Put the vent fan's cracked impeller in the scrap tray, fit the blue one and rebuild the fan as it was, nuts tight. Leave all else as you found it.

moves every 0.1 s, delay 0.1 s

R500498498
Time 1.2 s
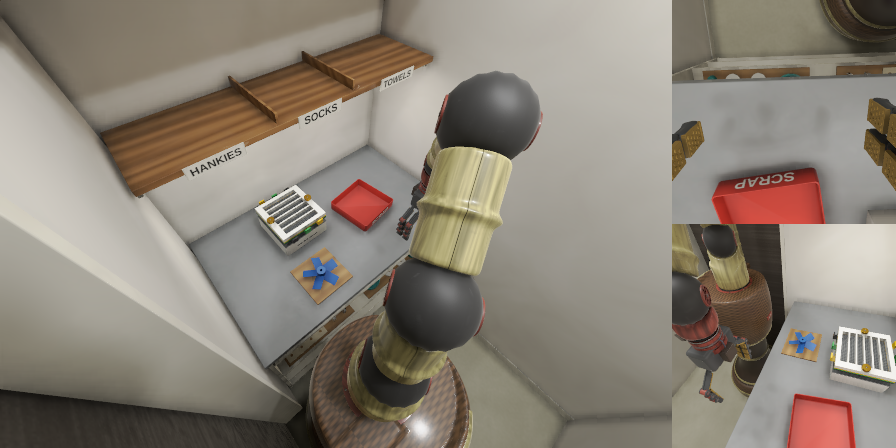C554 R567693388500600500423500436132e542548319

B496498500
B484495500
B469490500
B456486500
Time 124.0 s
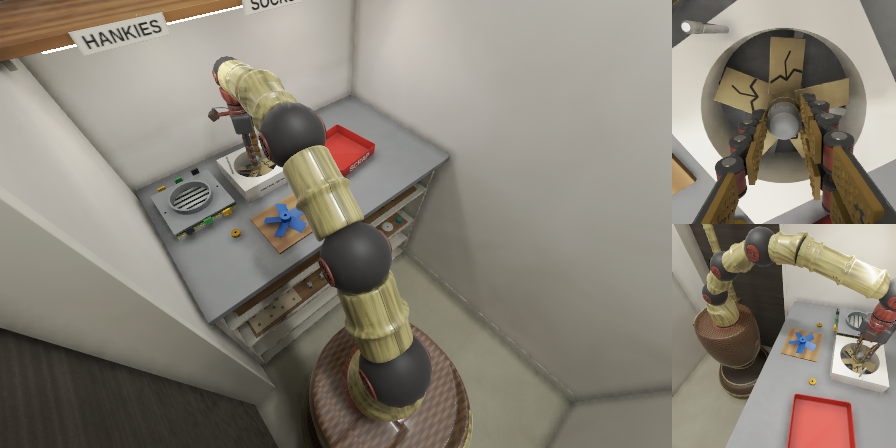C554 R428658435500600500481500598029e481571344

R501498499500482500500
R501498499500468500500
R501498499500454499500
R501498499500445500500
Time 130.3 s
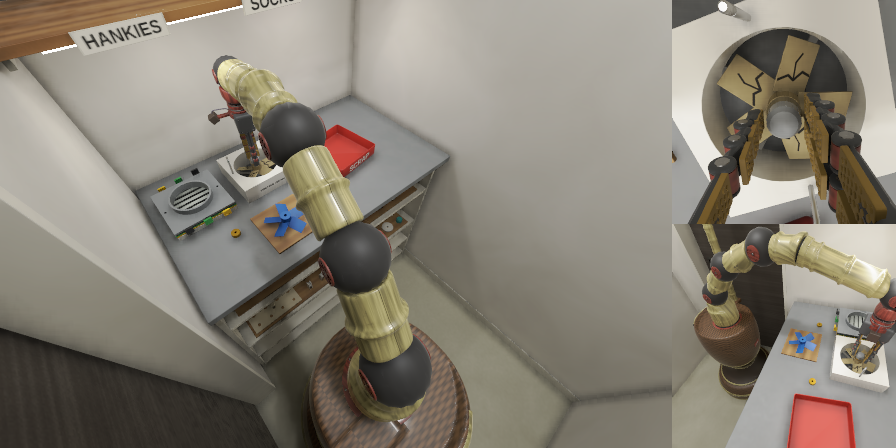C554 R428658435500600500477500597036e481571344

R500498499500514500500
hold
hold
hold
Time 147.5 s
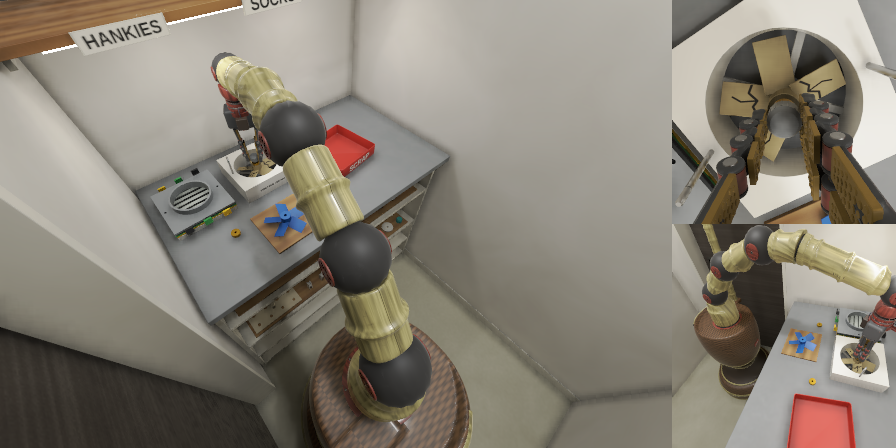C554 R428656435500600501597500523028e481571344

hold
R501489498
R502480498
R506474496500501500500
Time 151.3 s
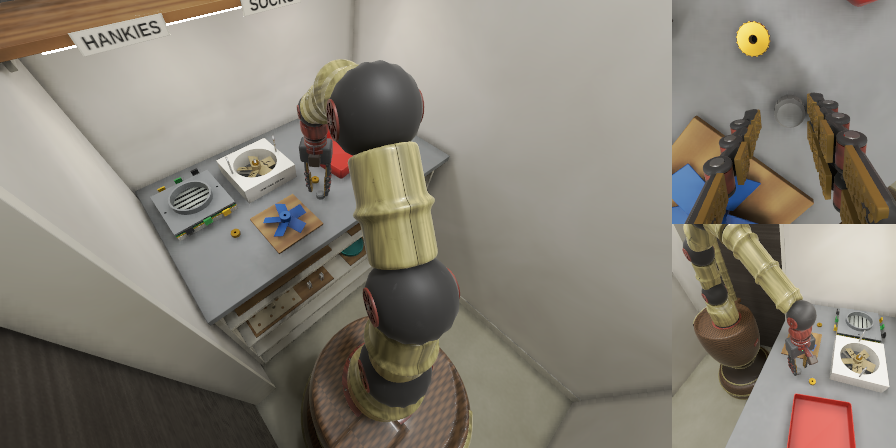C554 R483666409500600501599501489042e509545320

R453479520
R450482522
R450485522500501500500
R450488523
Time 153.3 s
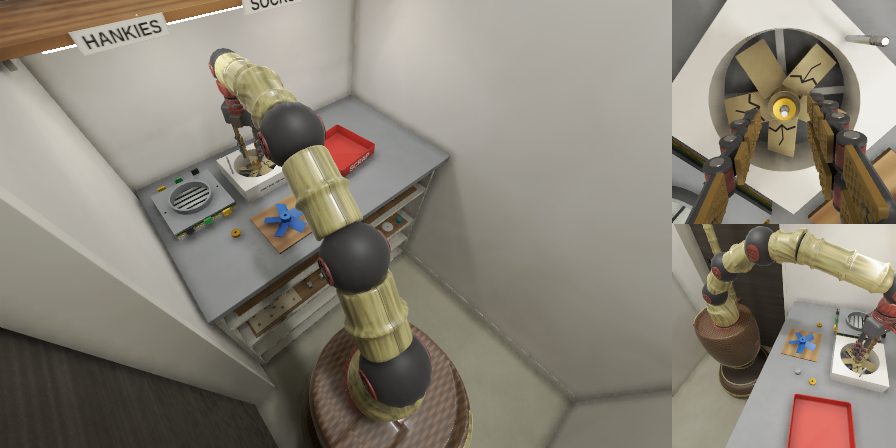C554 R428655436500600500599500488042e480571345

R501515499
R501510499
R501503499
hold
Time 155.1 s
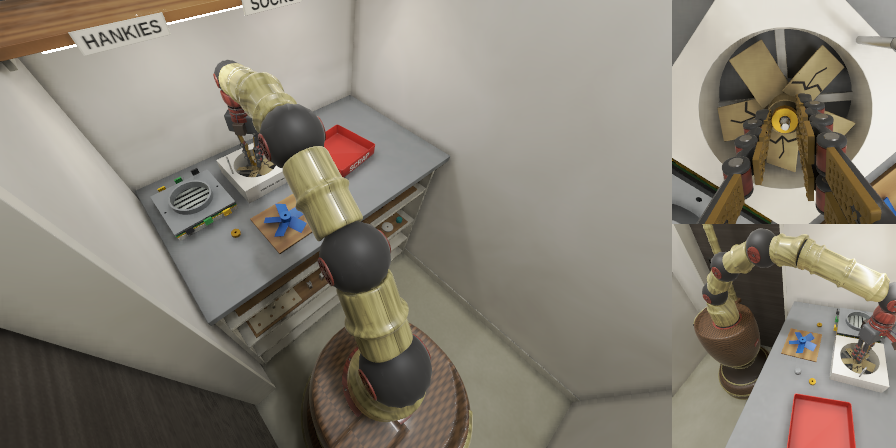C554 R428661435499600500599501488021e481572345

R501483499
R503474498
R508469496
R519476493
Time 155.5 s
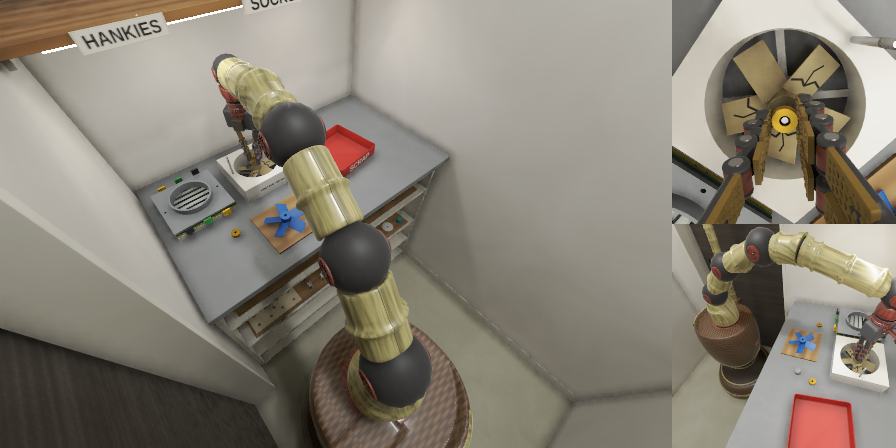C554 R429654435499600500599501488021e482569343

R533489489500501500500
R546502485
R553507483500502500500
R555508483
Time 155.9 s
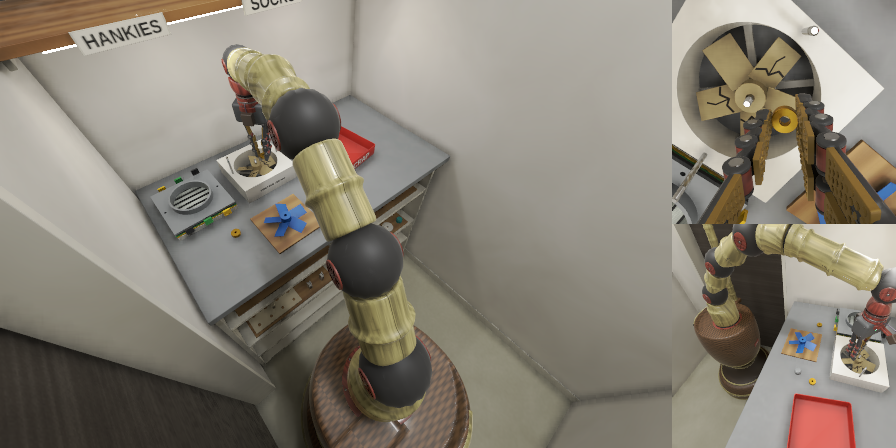C554 R443651431499600500599501487021e491559337

R556509482499501499500
R556510482499501499500
R555511482500502499500
R555512482
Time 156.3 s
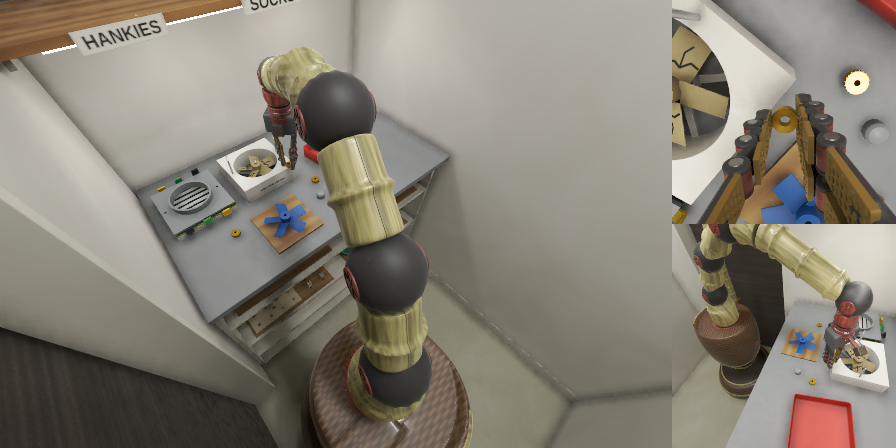C554 R465656424499600500599501485021e502551329

R554514482500501499500
R554516483500501499500
R553518483500502499500
R551517483
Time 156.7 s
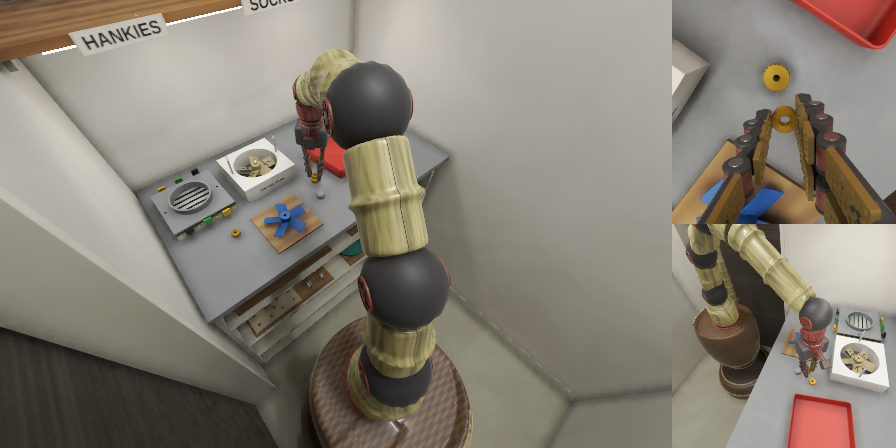C554 R483661418499600500599501483021e509548325

R547515484
R536515488500501499500
R522516492
R510516496
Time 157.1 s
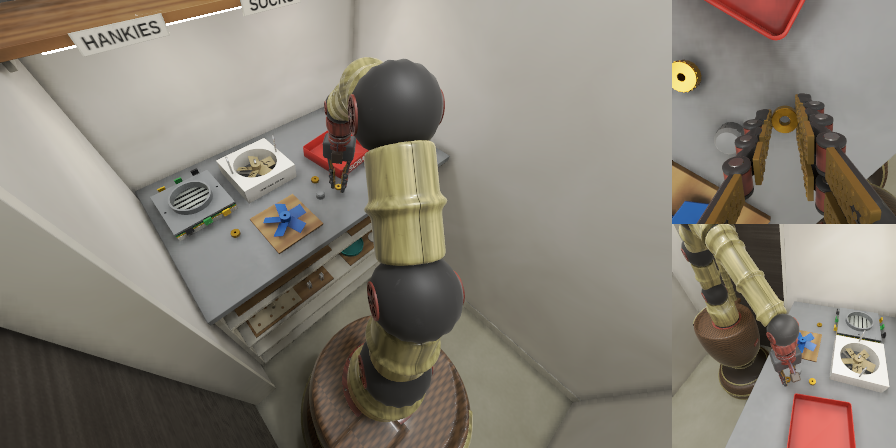C554 R503669412499600501598501481021e516546322

R503513498
R500507499
R499502498500500500500
hold
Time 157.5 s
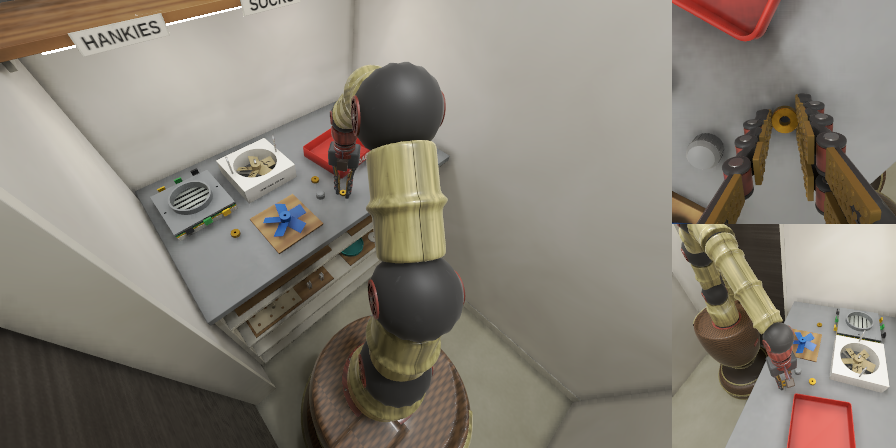C554 R505674412500600500598500481021e517547324

hold
R500498499
hold
hold
hold
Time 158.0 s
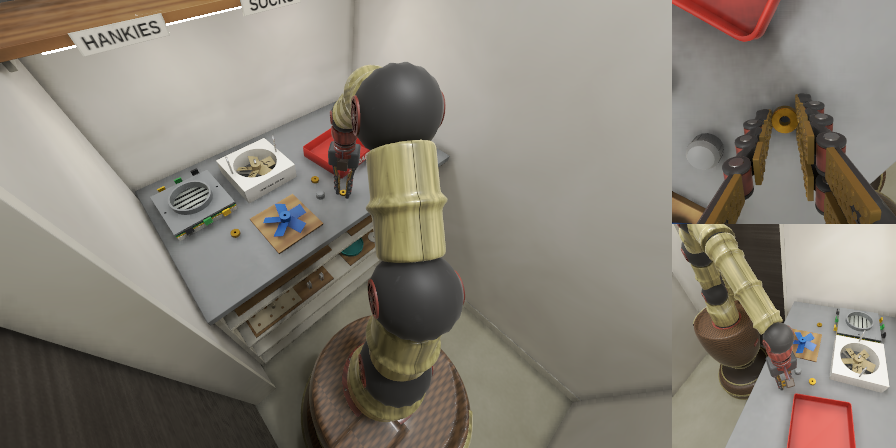C554 R505674412500600500598500481021e517547324

R500498499501500500525
hold
hold
hold
hold
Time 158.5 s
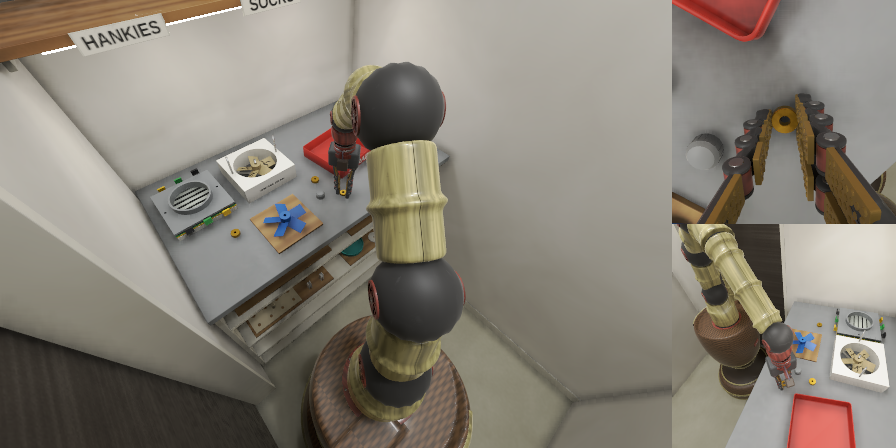C554 R505674412500600501598500481022e517547323

hold
hold
hold
hold
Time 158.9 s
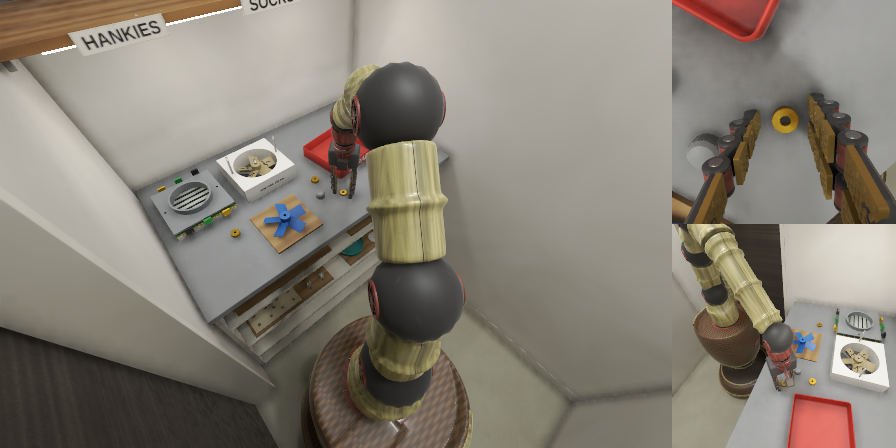C554 R505674412500600501598500481046e517547323

R499493498
R499485498499500500500
R496479499
R491478501
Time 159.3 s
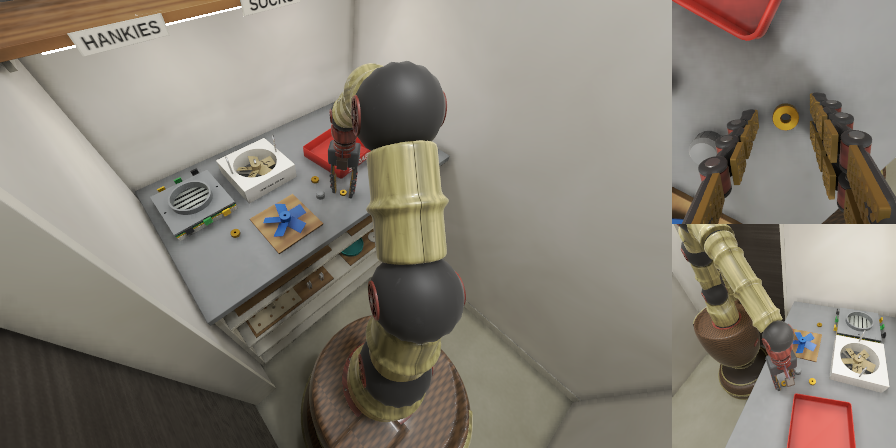C554 R504670411500600500598500481046e517546322

R479481505500499500500
R466482509
R456483513500499500500
R451482514
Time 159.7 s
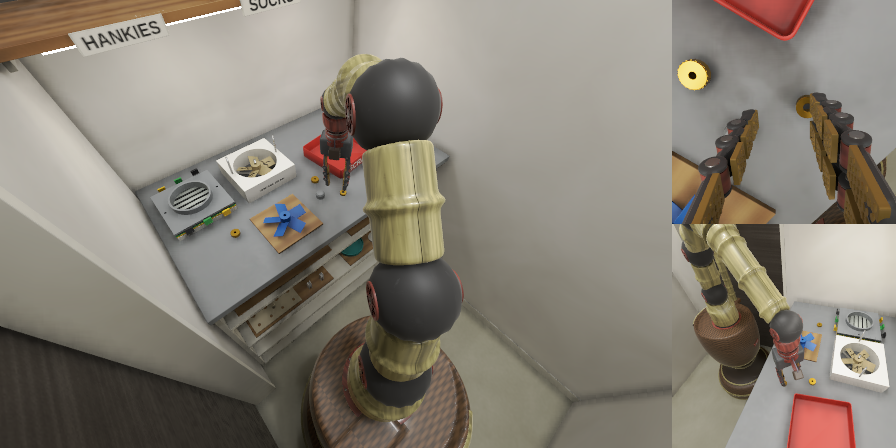C554 R494663415500600500598500482046e512546323

R449483514500498501500
R448483514
R448486514
R447488515501499500500
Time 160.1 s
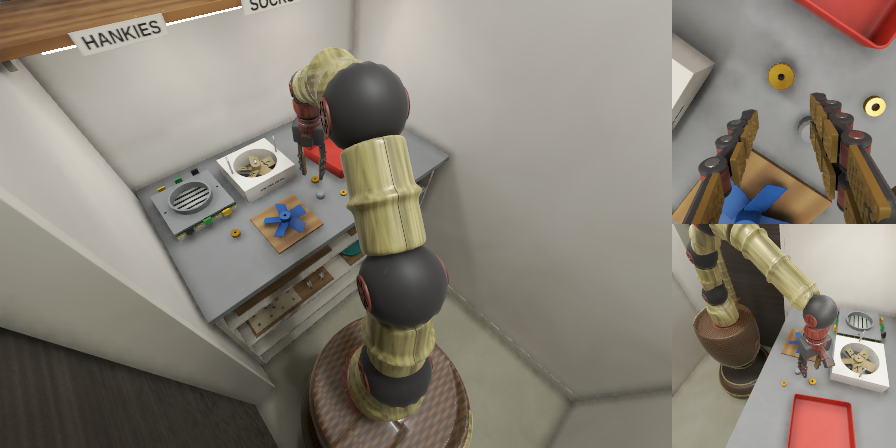C554 R474657421500600499599500484046e504550329

R447491515501498500500
R447491515
R447492515500499501500
R447493515500499501500
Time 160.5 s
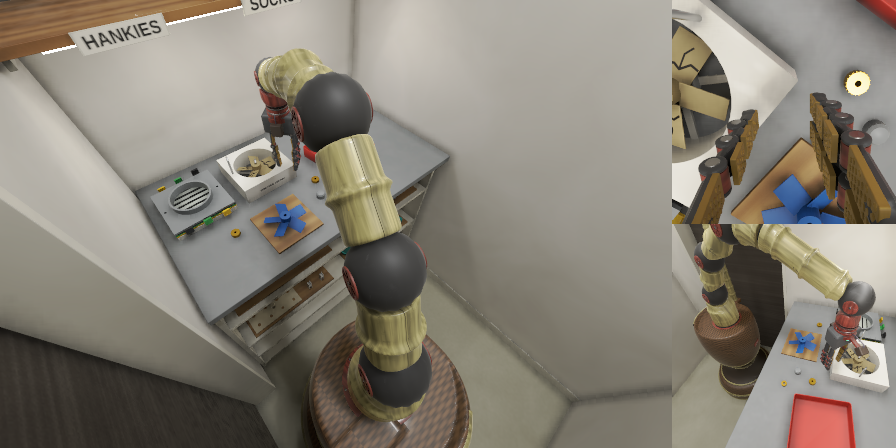C554 R453654428501600500599499486046e493558336

R449495514501498501500
R453497513
R463498510
R475500507500499501500
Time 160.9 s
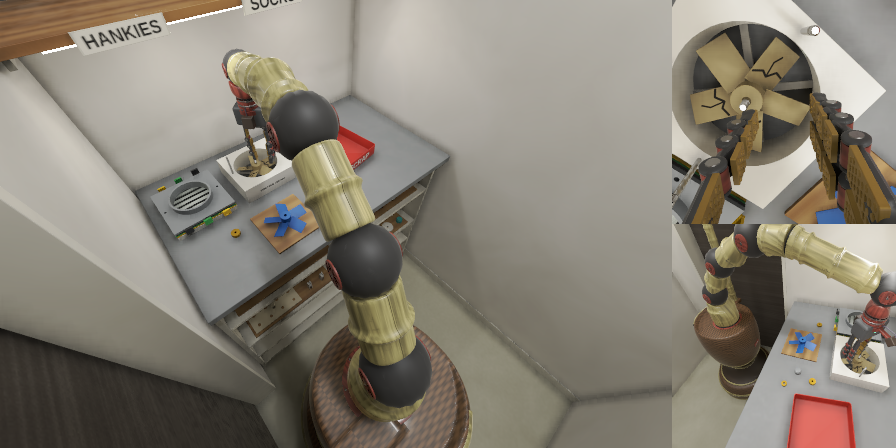C554 R433653434500600500599500487046e483568343

R487500503
R496500501
hold
hold
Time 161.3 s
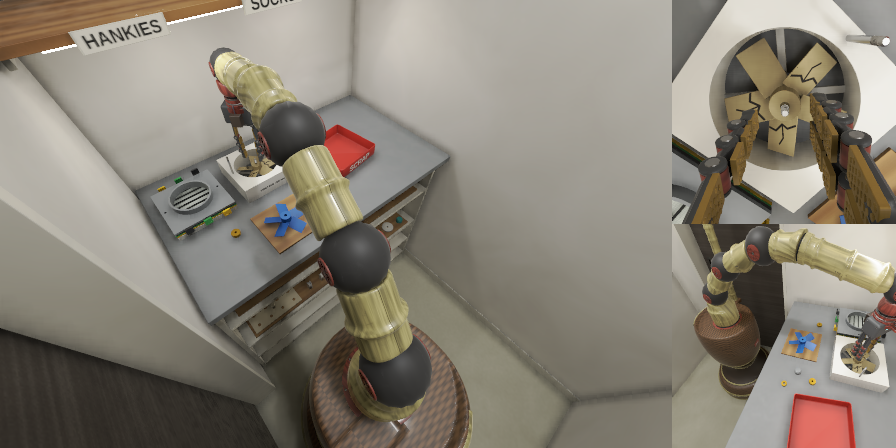C554 R428653435500600500599500488046e481571344

hold
hold
R501505499
R501511499
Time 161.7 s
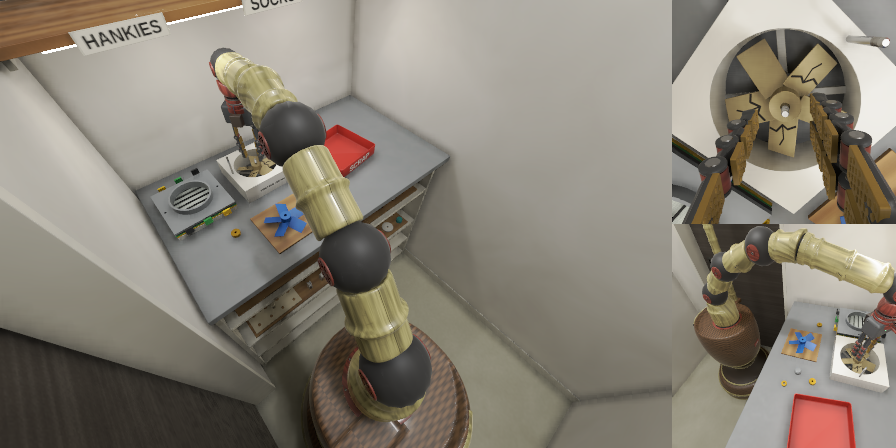C554 R428654436500600500599500488046e481571344

R501517499
R501518499
R501515499501501500500
R501510499
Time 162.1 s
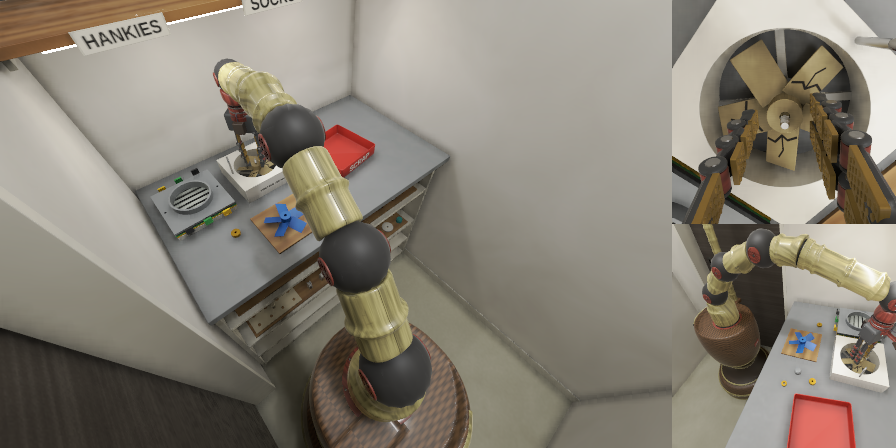C554 R428662435500600500599500488046e480572345

hold
hold
hold
R500499499500500500480
hold
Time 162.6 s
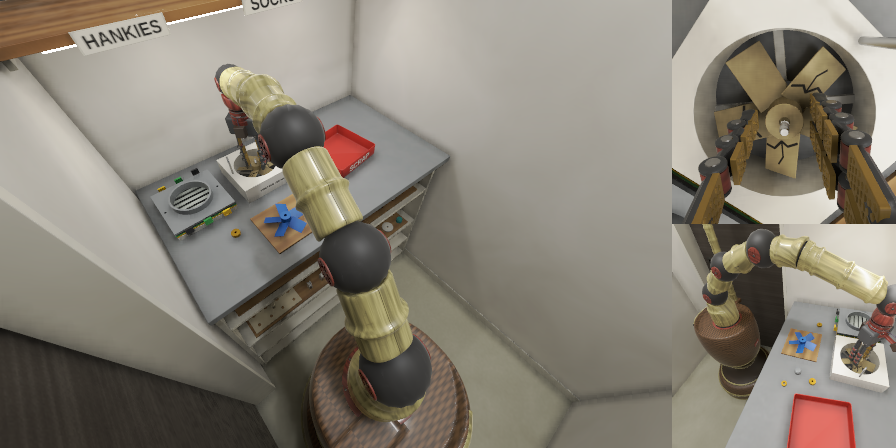C554 R428663436500600501599500488046e480573345

hold
R501498498
hold
hold
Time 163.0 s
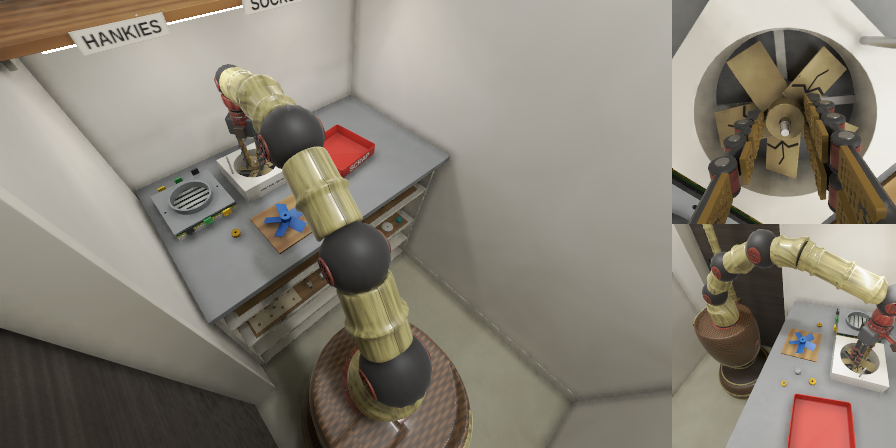C554 R428663435500600501599500488032e480572345

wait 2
R501498499500500500492
hold
R501496499
R501488499
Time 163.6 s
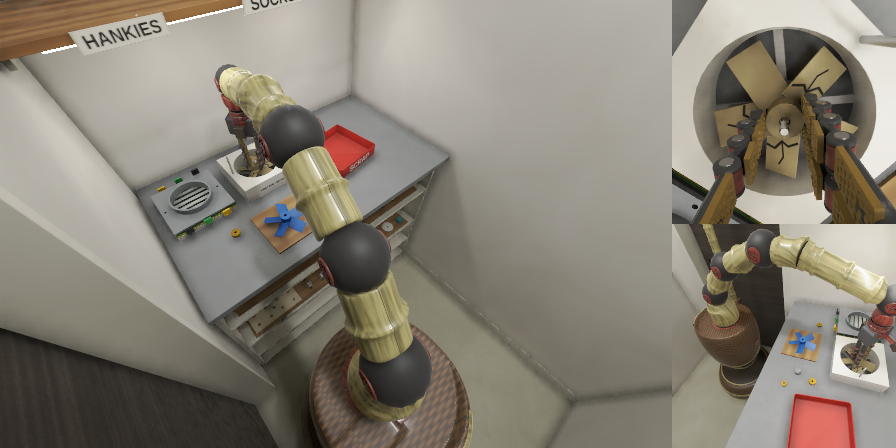C554 R428663435500600500599500488031e480572345

R501478499
R501467499
R501462498
R504462496
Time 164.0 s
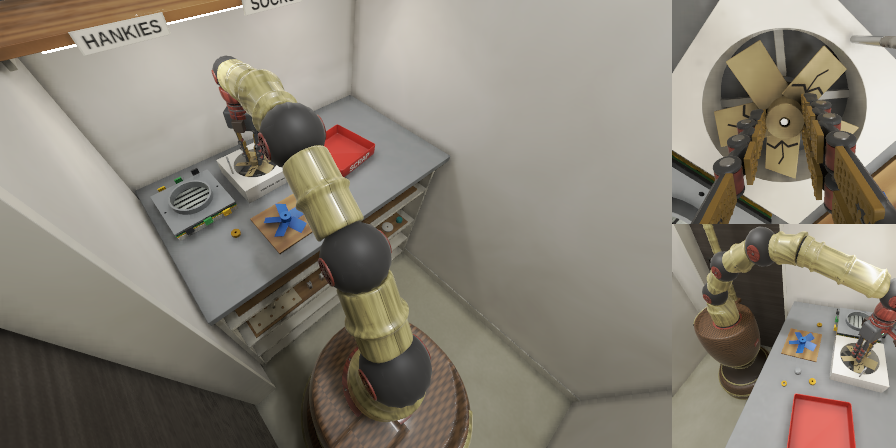C554 R428654435500600500599500488031e481570343

R508468492500501500500
R518481484500503500500
R529494477500505500500
R542502476499506500500
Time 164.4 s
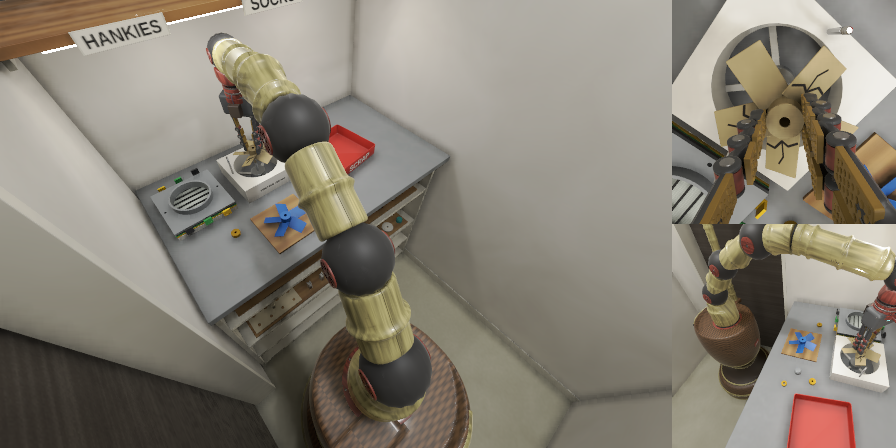C554 R433644431500600501599500485031e486561337

R550504480499506500500
R555506491499507500500
R556506501500507499500
R554506513500507499500
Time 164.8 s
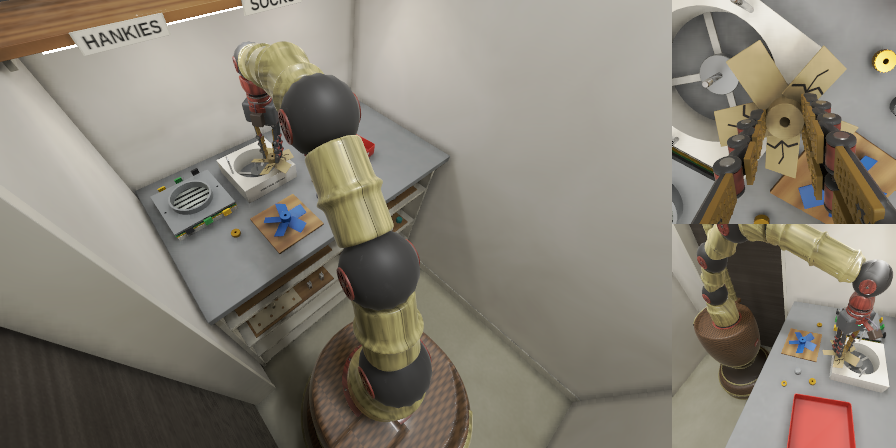C554 R452646426499600501597501476031e497553331

R552506521500507499500
R549505528499507500500
R547505531500507500500
R544505534501507499500
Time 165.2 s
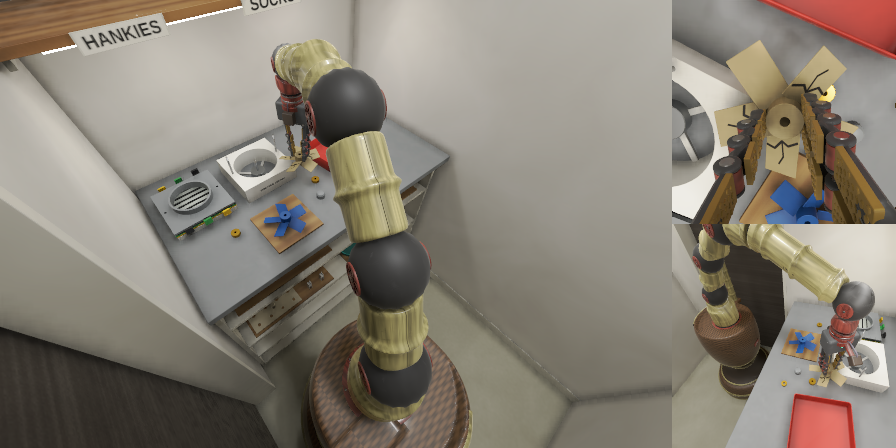C554 R473649434499600499594501466031e504555338

R542505536501507499500
R540505538500507499500
R539505540501507500500
R536505539501506499500
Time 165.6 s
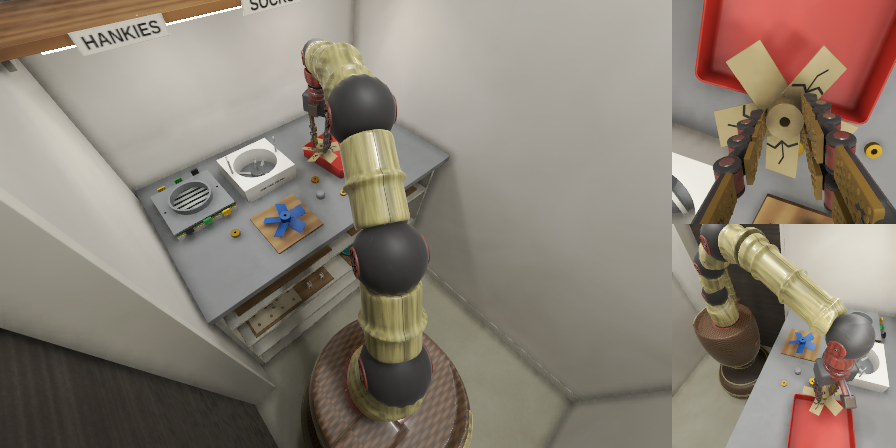C554 R490652449500600499590500457031e510565349

R531503535501506499500
R522502526501505500500
R515501517501503500500
R507499507
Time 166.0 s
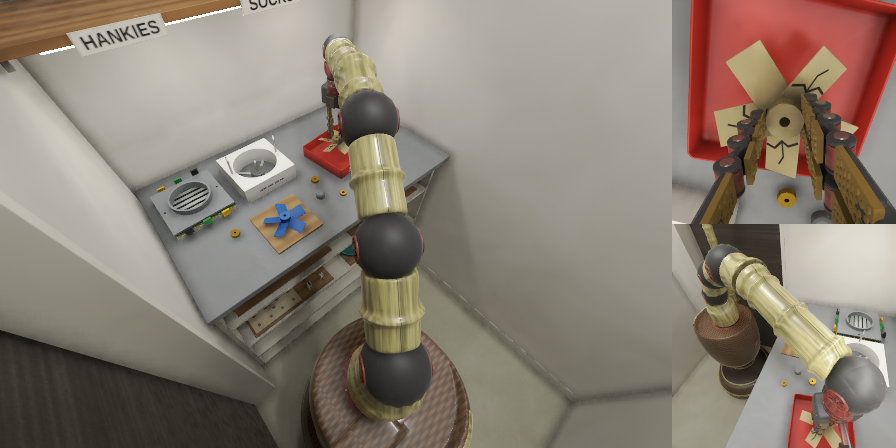C554 R501655462499600499587500451031e514575358

hold
hold
hold
R500498499
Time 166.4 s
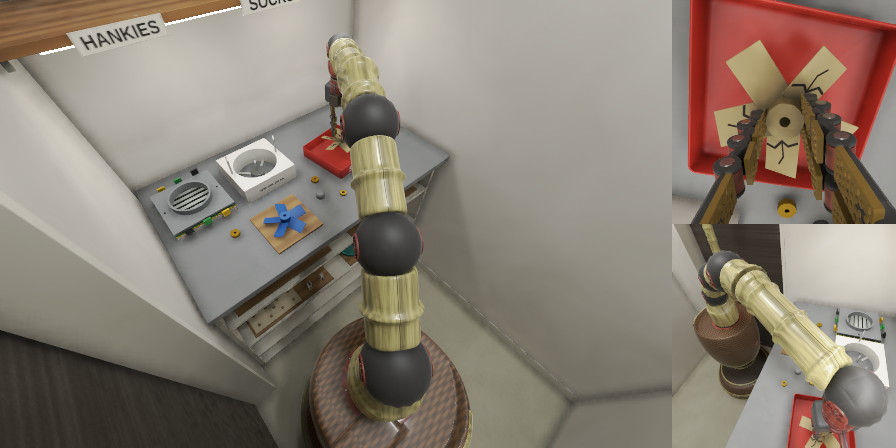C554 R502655464500600500587500450031e514576359

R500504499
R500513499
R500522498
R500525498
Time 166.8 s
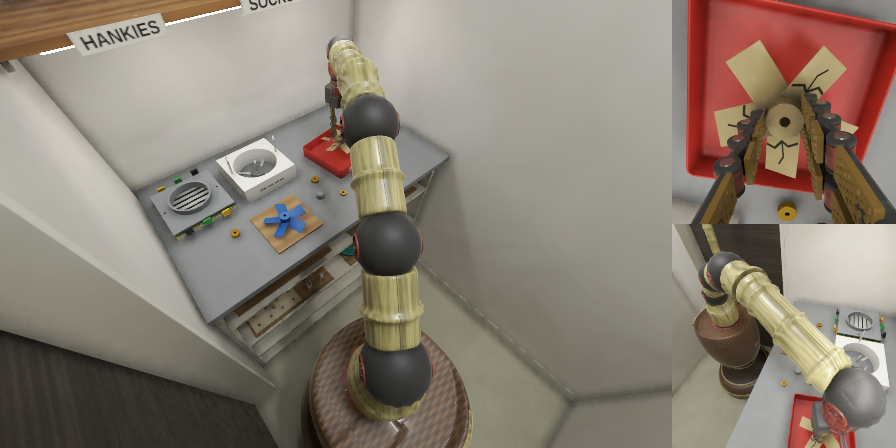C554 R502659464500600500587500450031e514577360

R500522498
R500515499
R500507499
R500502498
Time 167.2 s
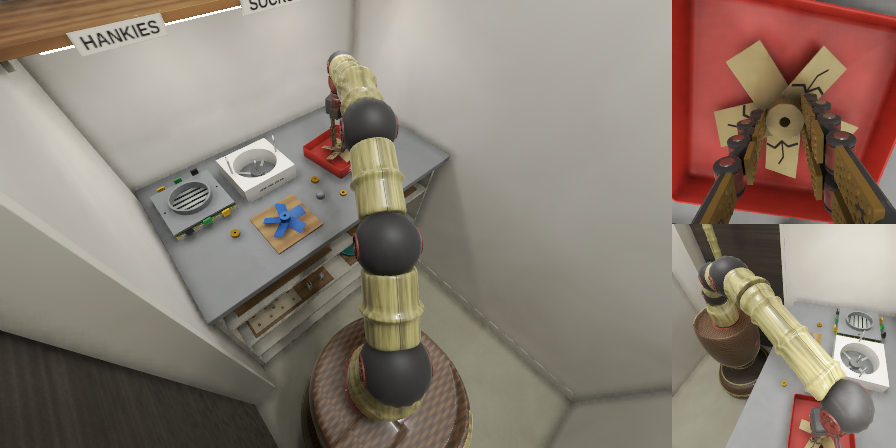C554 R502667464500600500587500450031e514579361

hold
hold
hold
R500498499501500500515
hold
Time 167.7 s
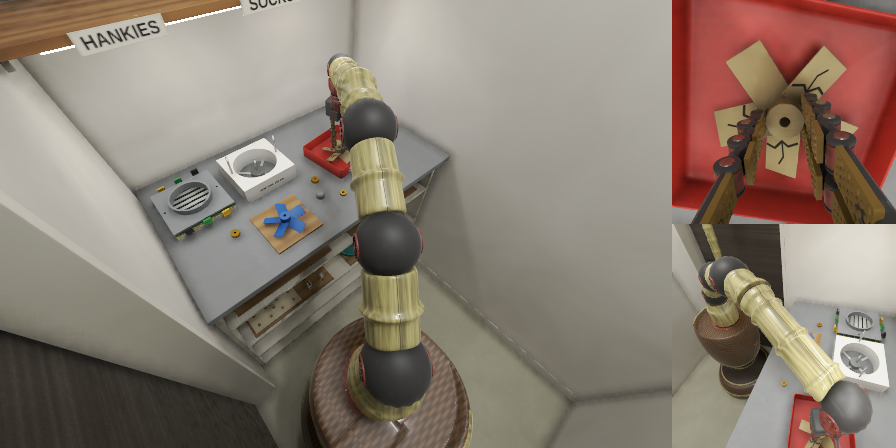C554 R502668464500600500587500450031e514579360

hold
hold
hold
hold
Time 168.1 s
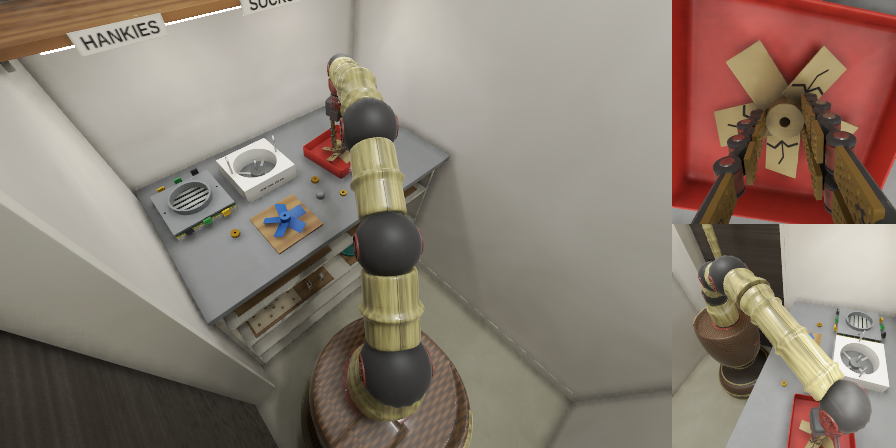C554 R502668464500600501587500450031e514578360

hold
hold
hold
hold
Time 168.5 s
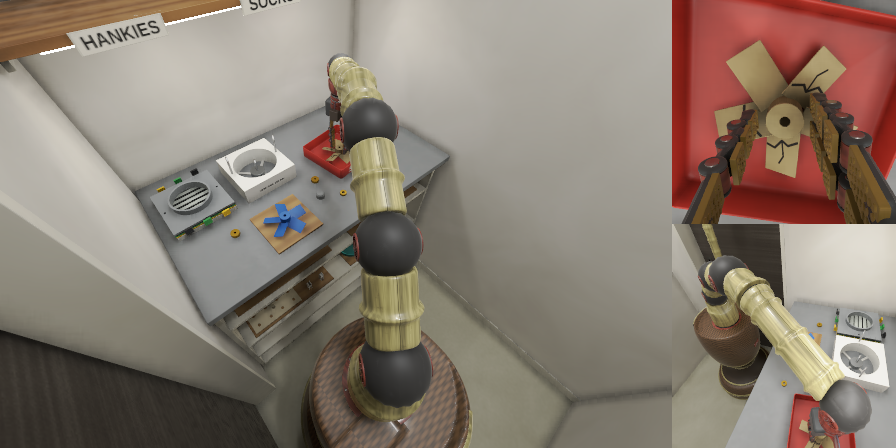C554 R502668464500600501587500450046e514578360

R500497498
R500489498
R500480497
R497474492
R492476483500498500500
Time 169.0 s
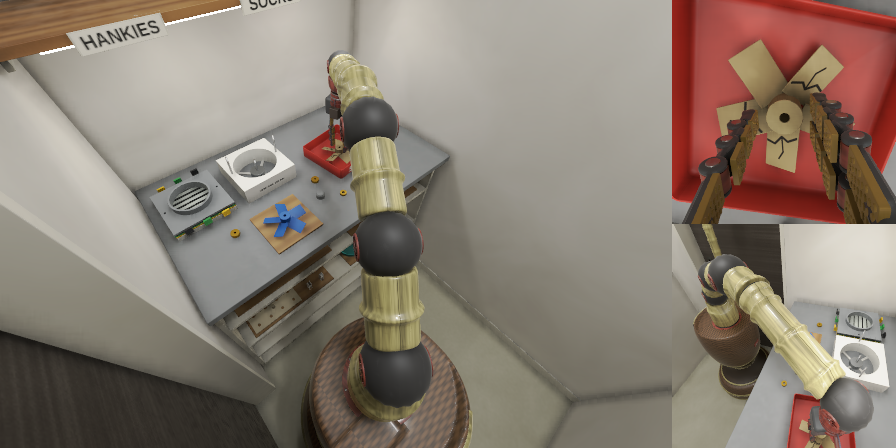C554 R502663464500600501587500450046e514576358

R485483471500496500500
R480490460500495500500
R476495453500494500500
R475496450499493500500
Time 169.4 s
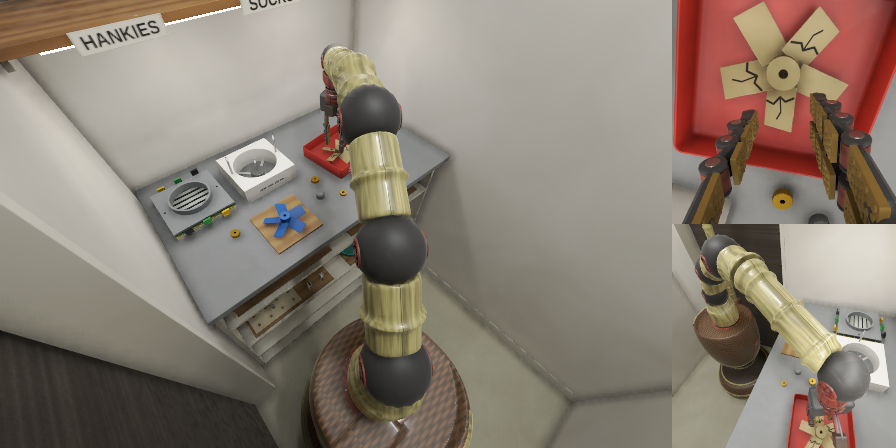C554 R496658452500600501589501455046e511563347

R474496449499493500500
R474497449499493500500
R474496449500493500500
R475496450500493500500
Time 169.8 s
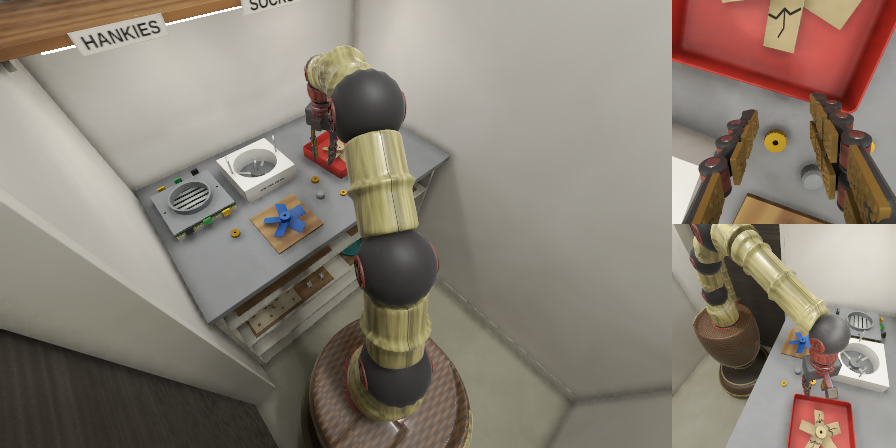C554 R485657432500600501593500464046e508552332

R475495450499493500500
R474496449499493500500
R474496450499493500500
R474496449499493500500
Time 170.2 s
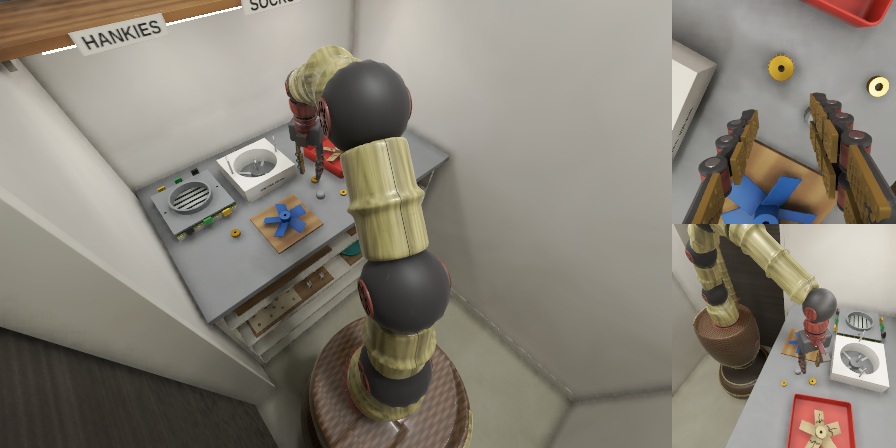C554 R475656412500600501596500473046e506544318

R474496450499493500500
R475496450499494500500
R477497453499494500500
R479497458499494501500
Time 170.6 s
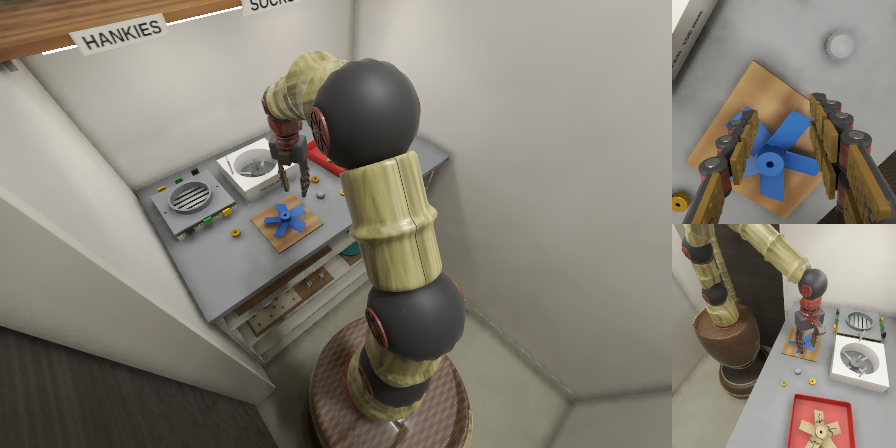C554 R465655393501600501598499482046e506539305

R484497468499495501500
R490497478
R495498490
hold
